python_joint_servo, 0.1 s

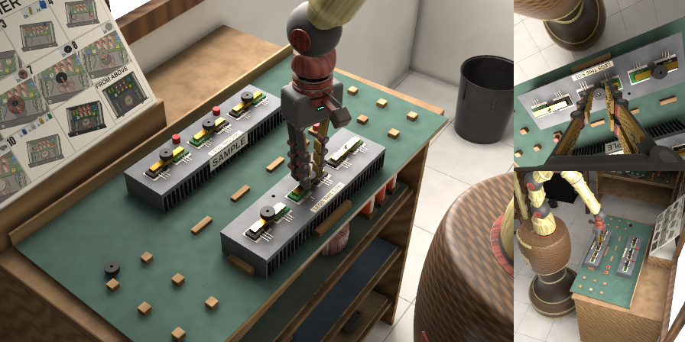R joints 51 -1 39 111 1 31 23, 292 -318 102, 0 2 -100, 97 26 0, 23. Torso joints 210. Base. Camera 616 502 890, -20 -72 -67, -96 28 -2
arm.servo_j([0.888, -0.012, 0.676, 1.945, 0.014, 0.545, 0.406])
arm.gripper.move(0.023)
torso.move(0.210)
base.move(0.000, 0.000, 0.000)

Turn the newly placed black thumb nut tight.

arm.servo_j([0.884, -0.013, 0.676, 1.947, 0.006, 0.540, 0.928])
arm.gripper.move(0.000)
